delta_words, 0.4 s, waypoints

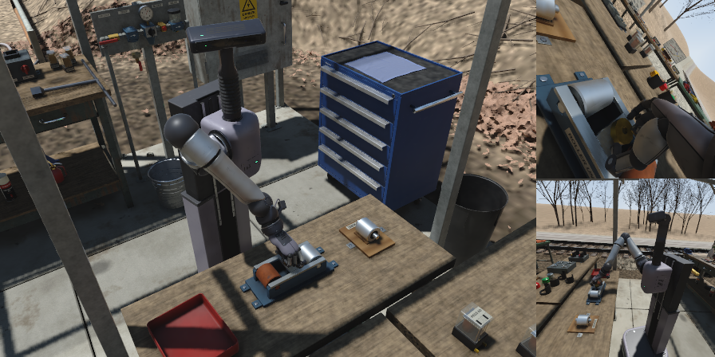R 23 944 870, 0 100 1, 71 0 -71, 29, tips 13 11 91, 13 67 91, 5 36 62, -8 34 55. Base. Camera 1870, -3 59 81, 100 4 0

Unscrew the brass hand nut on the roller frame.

R left 4 away 1 cw 58 open 1t500500500i500500500m500500499r500500500
